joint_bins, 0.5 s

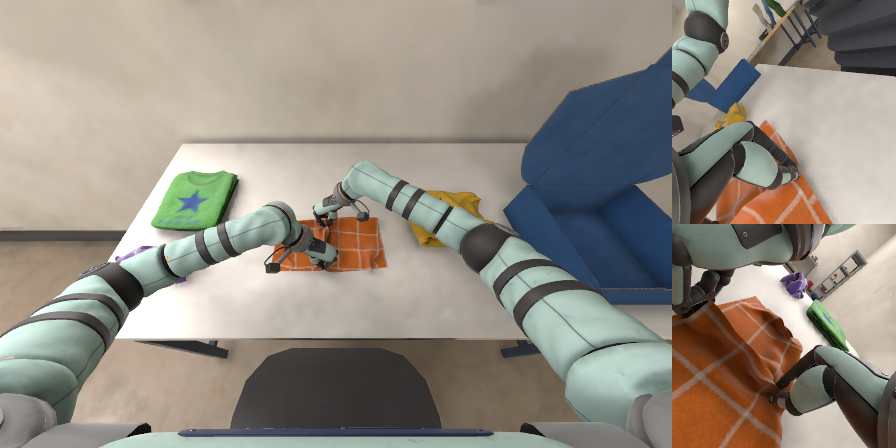R joints 61 21 -53 68 99 -72 -24, 517 30 19, 0 0 -100, 4 100 0, 0, tips 12 32 104, 14 44 105, 6 38 53. L joints 46 39 -55 108 91 -72 -9, 380 27 20, 0 -2 -100, 4 100 -2, 0, tips 12 -32 105, 14 -41 105, 6 -37 54. Torso joints 249. Base. Head 0 48. Camera 134 1 565, 58 0 -82, 0 -100 0

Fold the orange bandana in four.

140 138 130 147 138 114 151 2 128 128 128 128 128 128 128 128 128 145 139 132 146 144 118 150 0 128 128 128 128 128 128 128 127 127 128 128 128 128 128 128
